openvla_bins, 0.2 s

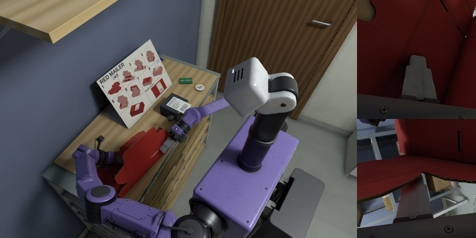R -70 139 1143, -67 74 -9, 24 33 91, 0. L -253 197 1174, 65 23 72, 76 -21 -62, 0. Base. Camera 1927, 2 -64 -77

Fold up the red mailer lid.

108 122 139 130 126 113 0 128 128 128 128 128 128 0 128 128 128
